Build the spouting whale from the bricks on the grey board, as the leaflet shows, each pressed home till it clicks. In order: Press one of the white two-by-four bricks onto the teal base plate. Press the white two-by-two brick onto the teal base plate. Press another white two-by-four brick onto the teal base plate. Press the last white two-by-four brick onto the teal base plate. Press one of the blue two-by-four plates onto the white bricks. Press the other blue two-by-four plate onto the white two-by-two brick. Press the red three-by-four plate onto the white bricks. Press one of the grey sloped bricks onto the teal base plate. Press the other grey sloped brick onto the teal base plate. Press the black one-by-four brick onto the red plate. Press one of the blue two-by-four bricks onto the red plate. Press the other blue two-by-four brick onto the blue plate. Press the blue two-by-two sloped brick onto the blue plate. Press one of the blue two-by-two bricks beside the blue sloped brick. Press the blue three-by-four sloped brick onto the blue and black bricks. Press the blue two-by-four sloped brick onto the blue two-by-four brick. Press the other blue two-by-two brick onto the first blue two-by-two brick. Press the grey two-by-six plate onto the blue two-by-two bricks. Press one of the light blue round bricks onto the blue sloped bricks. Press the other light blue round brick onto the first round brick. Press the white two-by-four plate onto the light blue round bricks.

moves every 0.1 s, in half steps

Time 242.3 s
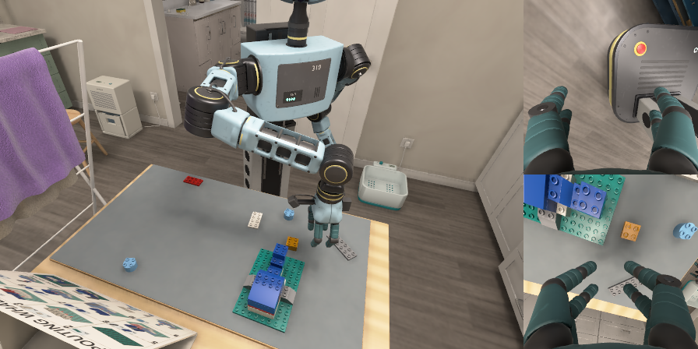C538 R546640369500600500493500600040t519471631i519528631m481528631r481472631e473570395 L593756520484598493411483457112t519566631i519434631m481434631r481566631e567636541

R628522566500424498500i500506500
R613524560500438498500
R591530549500454498500
R567538536500470498500
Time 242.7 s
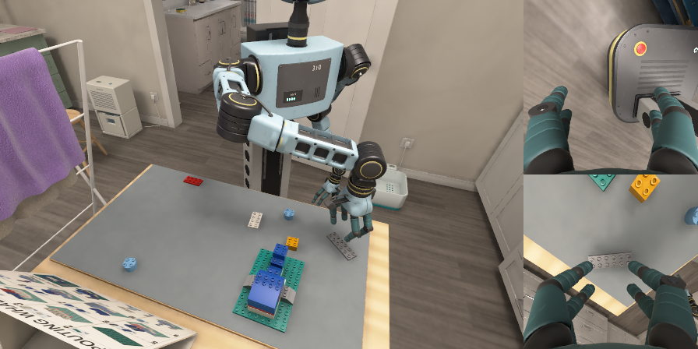C538 R565645379499600501458499591047t519468631i519531631m481532631r481468631e491573395 L593756520484598493411483457112t519566631i519434631m481434631r481566631e567636541

R543538523500482498500
R522534511
R507524505
hold
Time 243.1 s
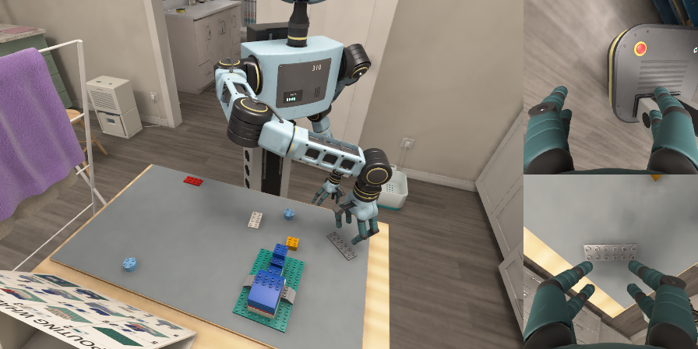C538 R569650381500600501453499588047t519468631i519531631m481532631r481468631e497577396 L593756520484598493411483457112t519566631i519434631m481434631r481566631e567636541

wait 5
R498500500
hold
hold
R496508501
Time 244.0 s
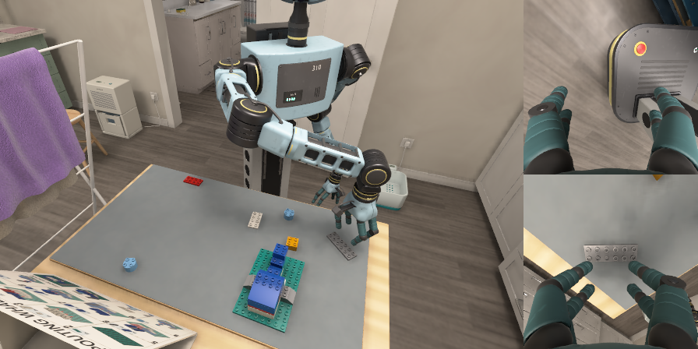C538 R569651381500600501453499588047t519468631i519531631m481532631r481468631e496577396 L593756520484598493411483457112t519566631i519434631m481434631r481566631e567636541

R494516499
R492522499498498500500
R492526499
R494530501
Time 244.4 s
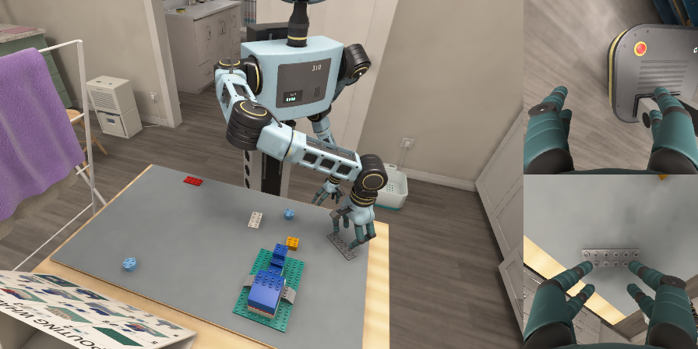C538 R568655380500600500452500588047t519468631i519531631m481532631r481468631e496578396 L593756520484598493411483457112t519566631i519434631m481434631r481566631e567636541

R496532501
R498528500
R498522500
R500514502
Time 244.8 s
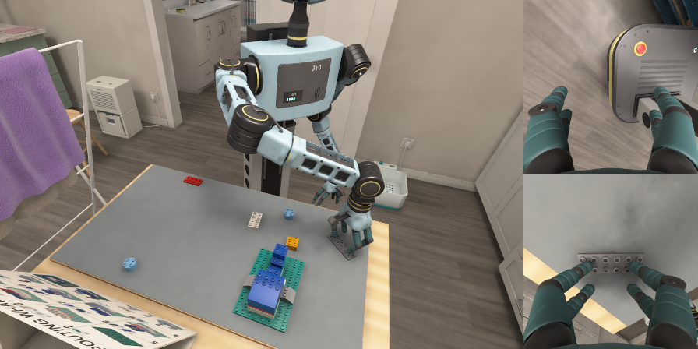C538 R568660380500600500452500588047t519469631i519531631m481532631r481468631e497581397 L593756520484598493411483457112t519566631i519434631m481434631r481566631e567636541

Rt500506500i500494500m500494500r500506500
Rt500501500i500497500m500497500r500503500
R498500500t500505499i500492499m500492499r500508499
Rt500506499i500490498m500491498r500509498
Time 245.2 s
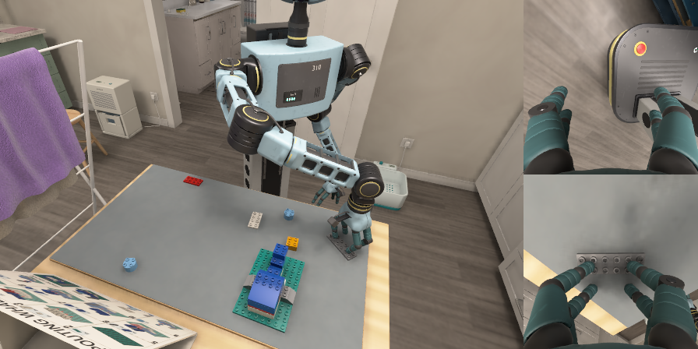C538 R568660380500600500452500588042t519471631i519529631m481528631r481472631e497581397 L593756520484598493411482457112t519566631i519434631m481434631r481566631e567636541

Ri500490498
Rt500505499i500491498m500494499r500506499
Rt500505499
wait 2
R498498500
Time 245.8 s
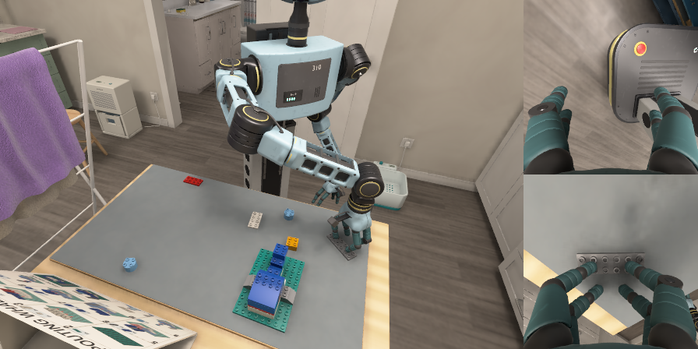C538 R568660380500600500452500588036t519474630i519526631m481519629r481481629e497581397 L593756520484598493411482457112t519566631i519434631m481434631r481566631e567636541

R498494500
R498484500
R496474501t500503500i500495500m500502501r500497501e492482497
R486458498500496500500t500502500i500496500m500503501e481472494 Le498500500
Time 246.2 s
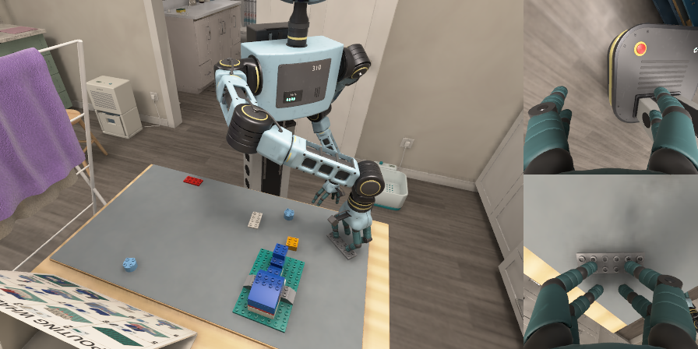C538 R568658380500600500452500588035t519475630i519526631m481519630r481481629e496580396 L593756520484598493411483457112t519566631i519434631m481434631r481566631e567636542

R469448492500492500500r500497501e464468490
R442438485500480500500i500496499e438460490
R416438477500470500500
R395438469500456500500
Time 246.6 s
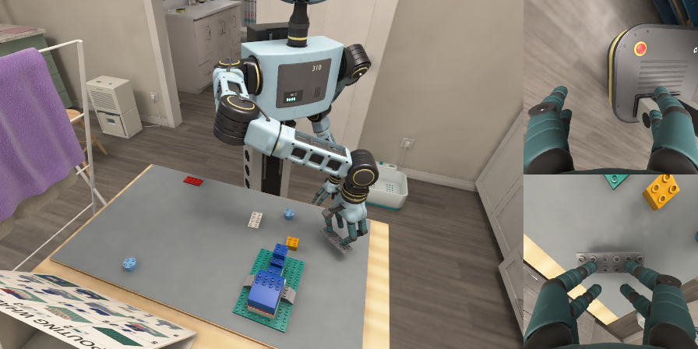C538 R559648378500600499444501583035t519474631i519526631m481521630r481479630e487574395 L593756520484598493411482457112t519566631i519434631m481434631r481566631e567636541

R385440467502446500500t500503500i500494499m500499500r500501500
R379442465502438502500t500504499m500498499r500502499
R376444464500436502500i500493498r500503499
R383452467500442502500m500498499
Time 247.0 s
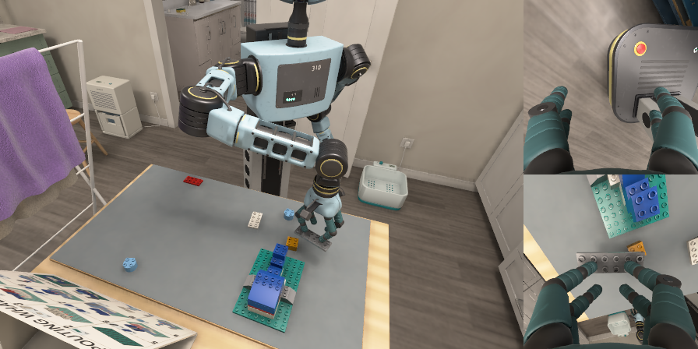C538 R539638371501600499420501559035t519474631i519525631m481520630r481480630e467570396 L593756520484598493411483457112t519566631i519434631m481434631r481566631e567636541

R391460470500450502500i500492498
R410478475500462502500
R429494479500474502500
R454518488500484502500
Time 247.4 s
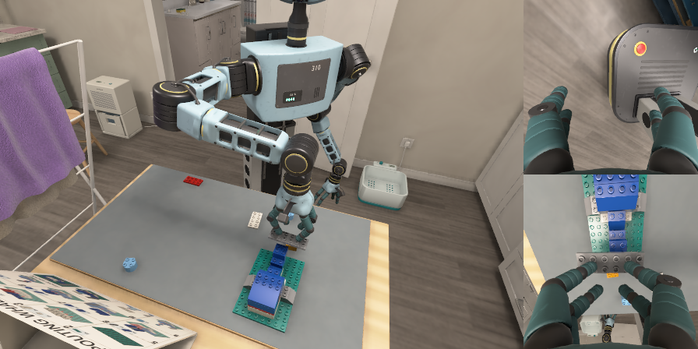C538 R523634366501600499407501538035t519474631i519525631m481519629r481481629e454569400 L592756520484598493411483457112t519566631i519434631m481434631r481566631e567636541

R473534493i500494498m500501500r500499500
R488536500t500502500i500496499m500503501r500497501
R494526501
R498516502
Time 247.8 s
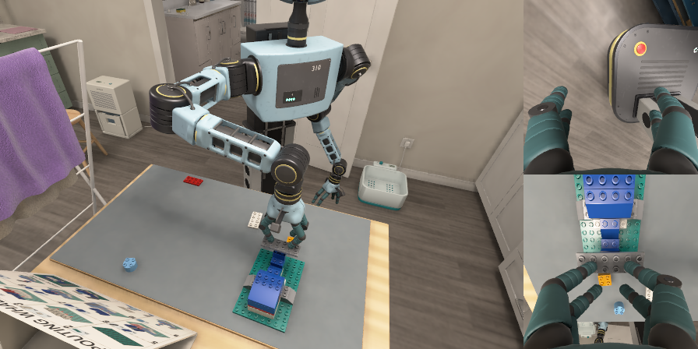C538 R519639365500600500406500534035t519474631i519525631m481521630r481479630e452571400 L593756520484598493411483457112t519566631i519434631m481434631r481566631e567636541

R500508502
hold
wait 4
R501498504
hold
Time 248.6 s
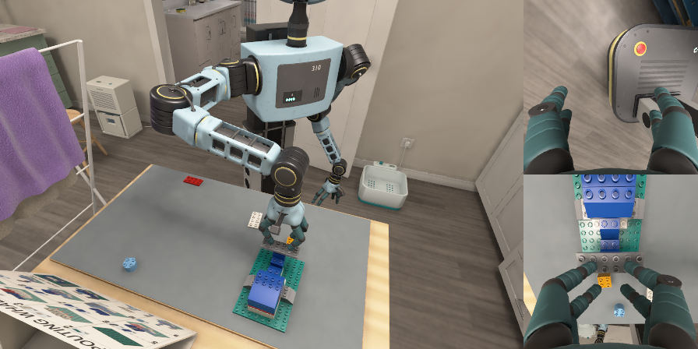C538 R519640365500600500406500534035t519474631i519525631m481522630r481479630e452572400 L593756520484598493411483457112t519566631i519434631m481434631r481566631e567636541

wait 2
R501500504
R503500506
hold
R501500506
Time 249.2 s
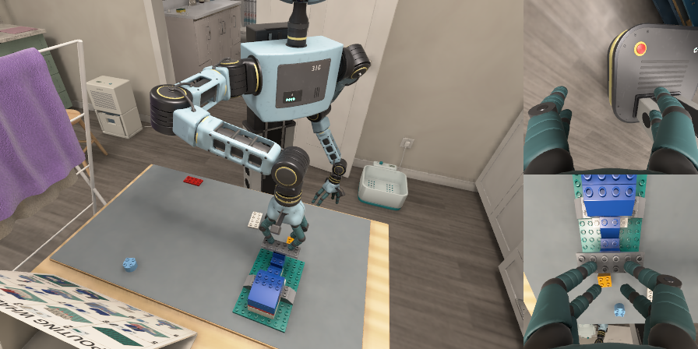C538 R520641366500600500406501534035t519474631i519525631m481522630r481479630e452572400 L593756520484598493411483457112t519566631i519434631m481434631r481566631e567636541

R501502504
R501504504
R500506502
R500506502
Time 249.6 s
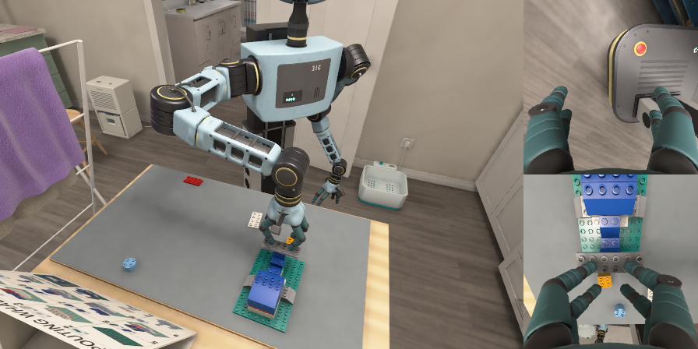C538 R520641366500600500406501534035t519474631i519525631m481522630r481479630e453572400 L593756520484598493411483457112t519566631i519434631m481434631r481566631e567636541

R500510502
R500514502
R498516502
R498516502t500503499i500495499m500499499r500501499
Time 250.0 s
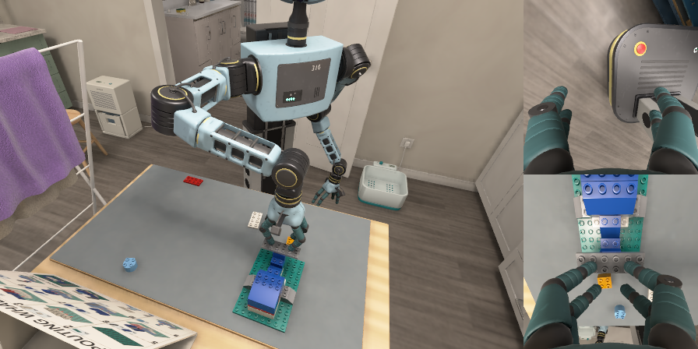C538 R520642366500600499406501534035t519474631i519525630m481522630r481479630e453572400 L593756520484598493411483457112t519566631i519434631m481434631r481566631e567636541

Rt500504499i500494499m500498499r500502499
Rt500505499i500493499m500497499
Rr500502500
R500510502
Rr500501500
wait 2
R500506502t500504499i500494499m500501500r500499500
R500502502t500499500i500499500m500506501r500494501
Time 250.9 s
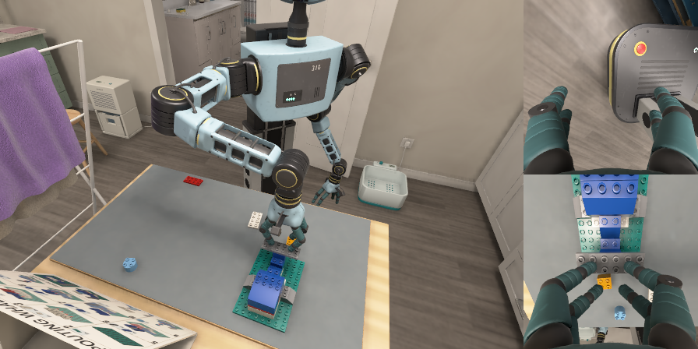C538 R520643366500600499406501534035t519474630i519525630m481519629r481481630e453573400 L593756520484598493411483457112t519566631i519434631m481434631r481566631e567636541

Rt500496501i500505501m500511502r500489502
Rt500494501i500507501m500512502r500488502
R500502502502500500500t500493501i500508501r500492501
R500500502t500494500i500508501
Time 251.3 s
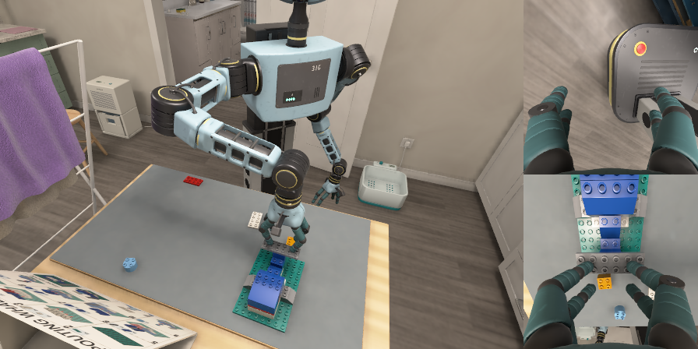C538 R520643366500600499406500534044t519469631i519529631m481530631r481470631e453573400 L593756520484598493411483457112t519566631i519434631m481434631r481566631e567636541

R498492502e502490500
R500486502i500505500
R500480502
R500480502t500505500i500495500m500494500r500506500
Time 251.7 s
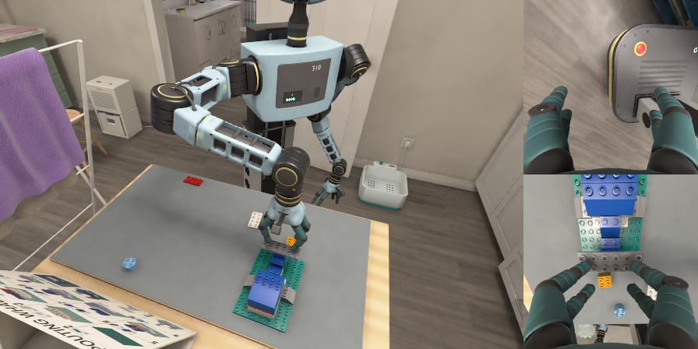C538 R520641366500600500406500534052t519466631i519534631m481532631r481469631e453571400 L593756520484598493411483457112t519566631i519434631m481434631r481566631e567636541

R497486494t500512500i500489500m500488500r500513500
R496492488t500512500i500488500m500488500r500513500
R496496488502500502500t500512500i500488500m500489500r500506500
Rt500505500i500495500m500494500r500506500
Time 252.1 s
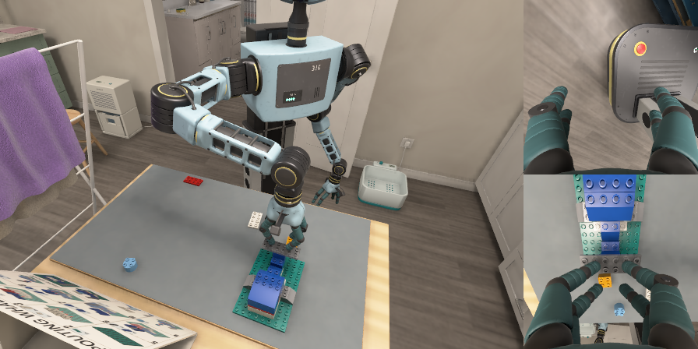C538 R519639364500600501406500534025t519480631i519521631m481519631r481480632e453571400 L593756520484598493411483457112t519566631i519434631m481434631r481566631e567636541

Rt500505500i500495500m500496500
Rt500504499i500493498m500493498r500508498
Rt500512495i500481493m500482492r500518492
Rt500501500i500498500m500501500r500499500
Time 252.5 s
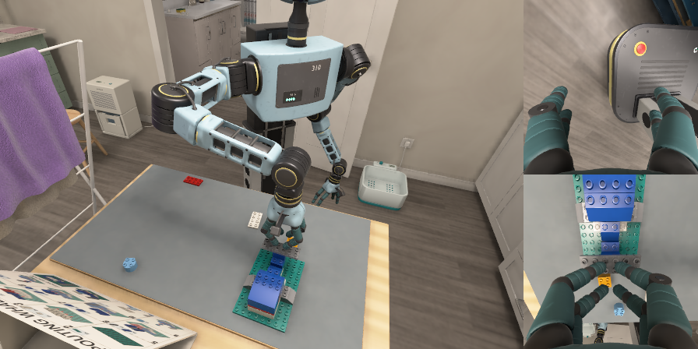C538 R519639364500600501406499534004t519489628i519509628m481507628r481492628e453571400 L593756520484598493411483457112t519566631i519434631m481434631r481566631e567636541

R500502502r500495502
R500506502
R500510502
R500512502
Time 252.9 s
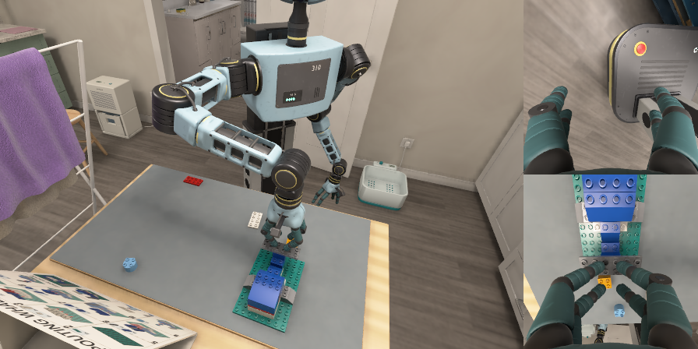C538 R519641364500600501406499534015t519485631i519515631m481516631r481485631e454571400 L593756520484598493411483457112t519566631i519434631m481434631r481566631e567636541

R500514502r500499500
R498516502
R498512502
R500508502
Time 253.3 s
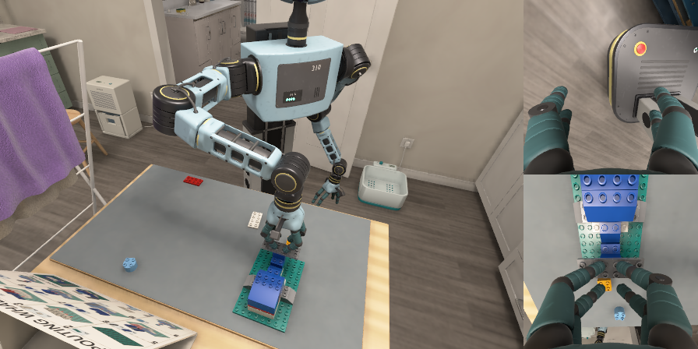C538 R519642364500600501406499534014t519485631i519515631m481516631r481484631e454572399 L593756520484598493411483457112t519566631i519434631m481434631r481566631e567636541

Rt500499501
Rt500498501
Ri500502501
Rt500497501
hold
hold
R498508502t500496501
hold
hold
Rt500496502i500503502
R500508502
Rt500495502i500504502
hold
Ri500505502
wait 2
R500506502i500506502
R500500502t500494502
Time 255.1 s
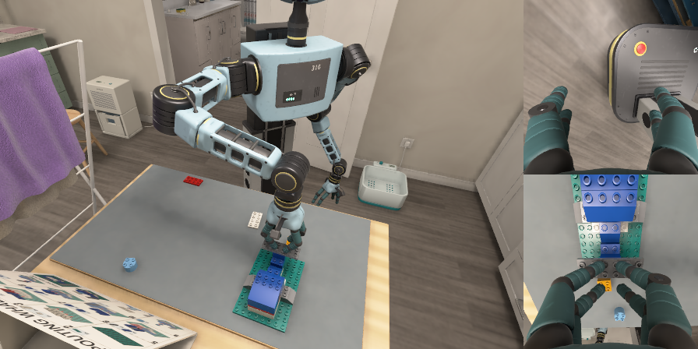C538 R519642364499600500406500534014t519485631i519514631m481516631r481484631e454572400 L592756520484598493411483457112t519566631i519434631m481434631r481566631e567636541

R500486502
R501472510t500491501i500510501m500503500r500497500
R509464541500504500500t500492501i500509501
R516468581500506500500t500497499i500503499
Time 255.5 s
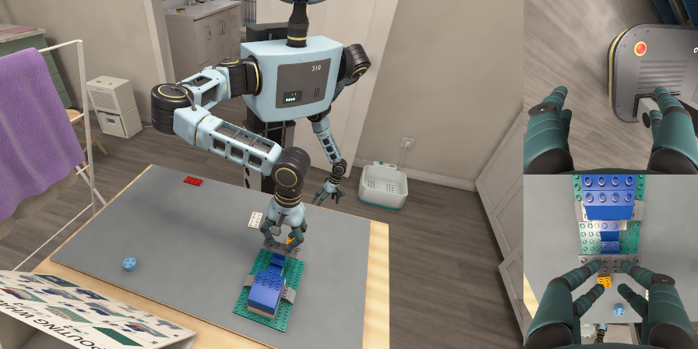C538 R519639366500600501406499535029t519477632i519522632m481518631r481482631e453571400 L593756520484598493411483457112t519566631i519434631m481434631r481566631e567636541

R525486616500510500500t500503499i500498499
R527506634500514500500t500504499i500496499
R528522636502516500500t500504499e500500500
R525530628502516500500e508498497
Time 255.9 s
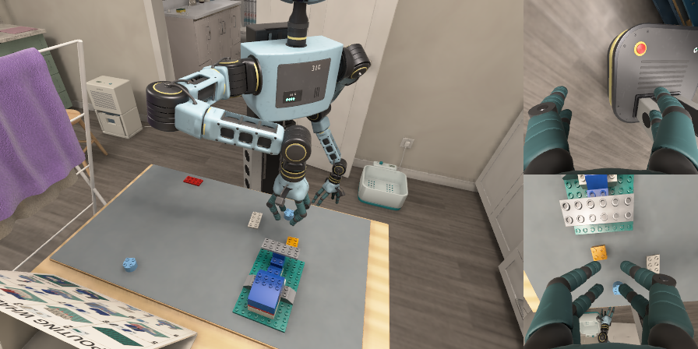C538 R523638383500600499409500540025t519479631i519521631m481519631r481481631e451570401 L592756520484598493411483457112t519566631i519434631m481434631r481566631e567636541

R523534612502514500500t500501500e515504492
R519536596502510500500e517510490
R513540573
R510542549502504500500
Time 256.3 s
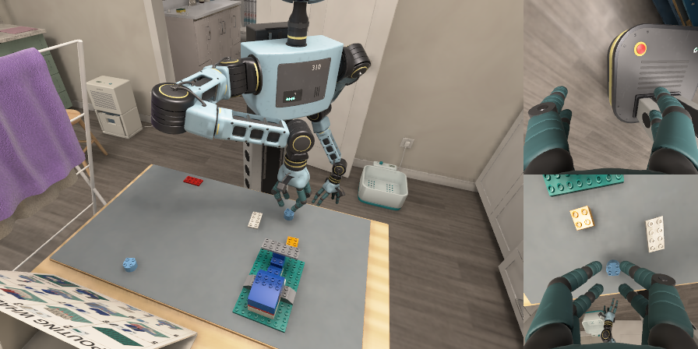C538 R527645403500600500412500548023t519481631i519520631m481519631r481481631e454571400 L593756520484598493411483457112t519566631i519434631m481434631r481566631e568636541

R506536528
R502526514
R501514506
hold
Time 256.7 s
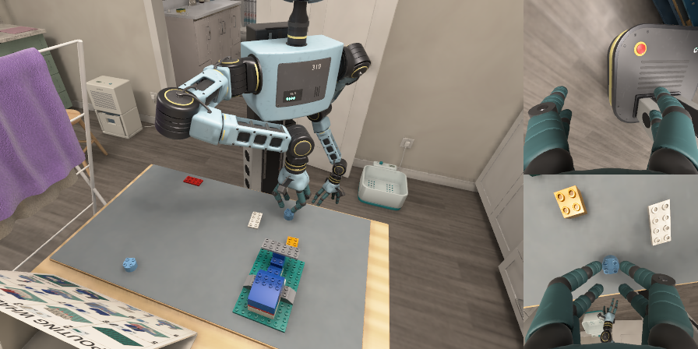C538 R528650406499600500413499548023t519481631i519520631m481519631r481481631e456574399 L593756520484598493411483457112t519566631i519434631m481434631r481566631e568636541

R500502502
hold
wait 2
R498516498500496498500
R498532496500490498500
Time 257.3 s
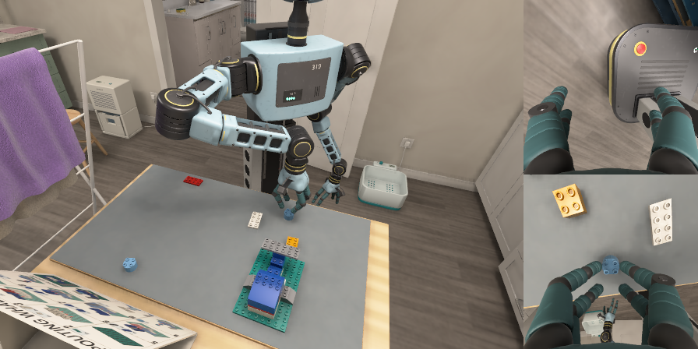C538 R528651406500600500412500548023t519481631i519520631m481519631r481481631e455574399 L593756520484598493411483457112t519566631i519434631m481434631r481566631e568636541

R498542496
R498540500
R500532502
R500524502t500505500i500494500m500495500r500505500
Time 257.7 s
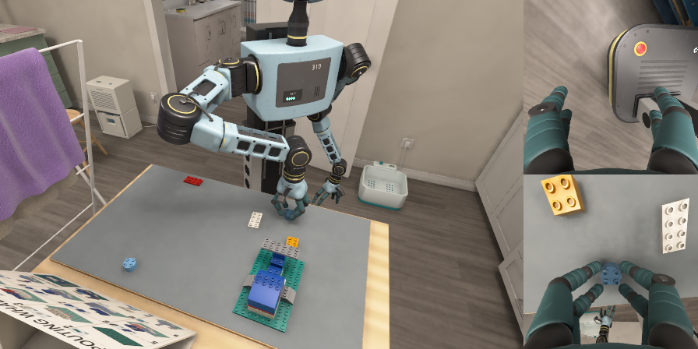C538 R528658406500600501410500545023t519481631i519520631m481519631r481481631e456577398 L593756520484598493411483457112t519566631i519434631m481434631r481566631e568636541

R500514502
R500508502t500505500i500494500m500495500r500505500
Rt500505500i500494500m500495500r500505500
Rt500505500i500494500m500495500r500505500
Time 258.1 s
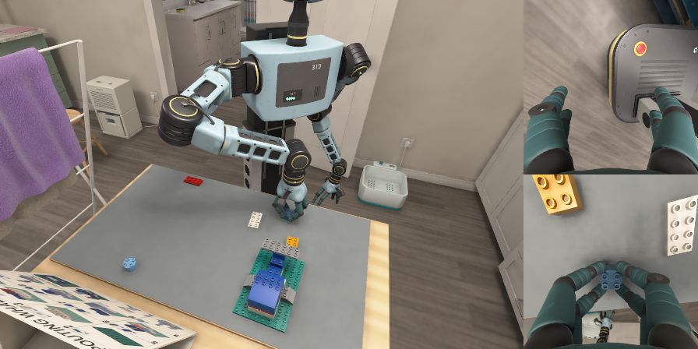C538 R528660406500600501411500545011t519487631i519513632m481514631r481486631e457578398 L593756520484598493411483457112t519566631i519434631m481434631r481566631e568636541

Rt500501499i500498499m500499499r500502499
Rt500503498i500494497m500494497r500506497
Rt500506497i500489495m500489496r500511495
Rt500508497i500487494m500487495r500513494
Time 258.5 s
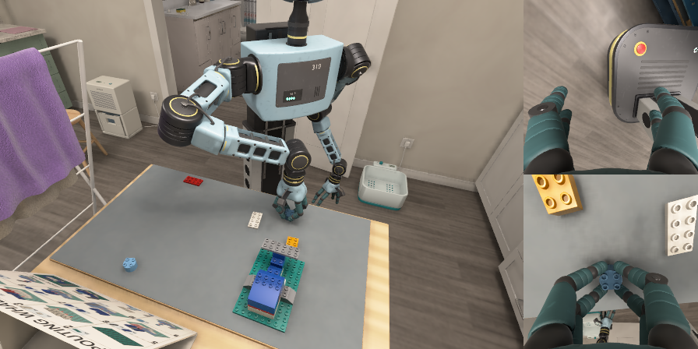C538 R528660406501600500411500545007t519488631i519511631m481513630r481488631e457578398 L593756520484598493411483457112t519566631i519434631m481434631r481566631e568636541

R498496502
R498490500
R498476498
R497458490
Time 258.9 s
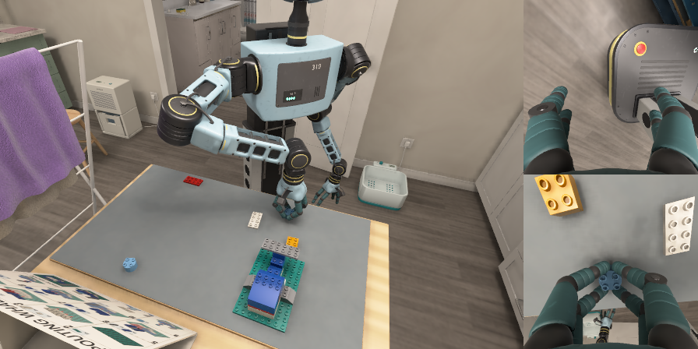C538 R528659406501600500410500545001t519492629i519509630m481509630r481489630e456577399 L593756520484598493411483457112t519566631i519434631m481434631r481566631e568636541

R491436465500498500500m500492496
R483418434
R476410404500496500500e470462516
R469410387500494502500
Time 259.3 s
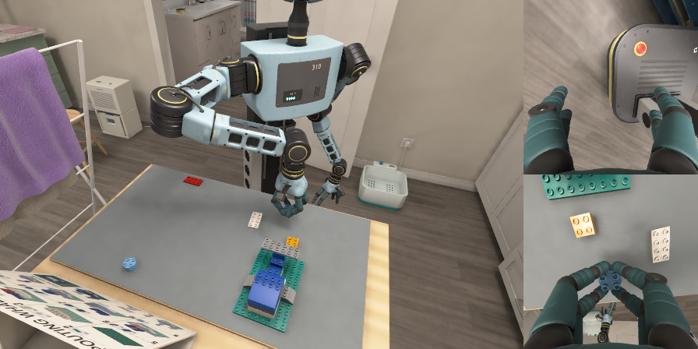C538 R526648398501600500410501544001t519492629i519509630m481508629r481489630e451572401 L593756520484598493411483457112t519566631i519434631m481434631r481566631e568636541

R465424373500494502500
R462440364498494502500
R461458356498492500500
R461470354498492500500
